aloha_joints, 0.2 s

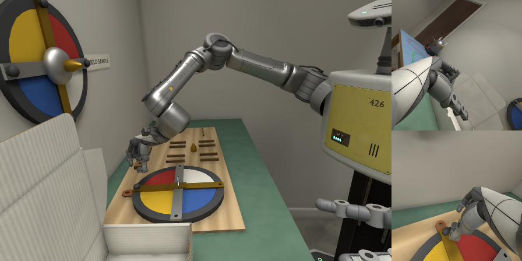R joints 108 45 -117 80 -109 67 -48, 768 -231 95, 34 6 -94, 46 -88 11, 18, tips 16 27 122, 18 74 123, 7 47 80, -11 43 71. L joints 5 29 26 144 -152 59 -81, 537 298 249, 81 -59 3, -58 -81 -9, 104, tips 9 10 133, 25 -112 135, 6 -113 135, -11 -113 131. Torso joints 651. Base. Camera 747 447 452, -26 -90 -34, -96 29 -4
[0.083, 0.502, 0.455, 2.519, -2.645, 1.029, -1.410, 1.00, 0.009, 0.010, 0.133, 0.025, -0.112, 0.135, 0.006, -0.113, 0.135, -0.011, -0.113, 0.131, 1.893, 0.794, -2.041, 1.398, -1.900, 1.170, -0.841, 0.17, 0.016, 0.027, 0.122, 0.018, 0.074, 0.123, 0.007, 0.047, 0.080, -0.011, 0.043, 0.071, 0.651, 0.000, 0.000, 0.000]

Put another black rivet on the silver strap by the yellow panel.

[0.084, 0.502, 0.454, 2.518, -2.647, 1.030, -1.411, 1.00, 0.009, 0.010, 0.133, 0.025, -0.112, 0.135, 0.006, -0.113, 0.135, -0.011, -0.113, 0.131, 1.936, 0.856, -2.127, 1.537, -2.070, 1.176, -0.655, 0.17, 0.016, 0.026, 0.122, 0.018, 0.074, 0.123, 0.007, 0.047, 0.080, -0.011, 0.043, 0.071, 0.651, 0.000, 0.000, 0.000]
